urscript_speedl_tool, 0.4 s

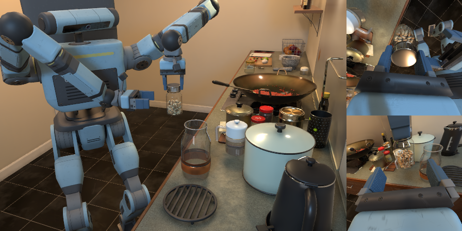R -110 379 1050, 99 2 -12, -12 -4 -99, 94. L -8 321 1039, 1 100 0, -100 1 4, 52. Camera 640, -1 40 92, 100 3 0

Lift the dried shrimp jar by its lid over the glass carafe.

speedl(in_tool([-0.005, 0.003, 0.039, -0.07, 0.03, 0.08]), a=5) # right
rq_move(0) # right
speedl(in_tool([0.007, 0.027, -0.001, -0.01, 0.00, 0.11]), a=5) # left
rq_move(141) # left
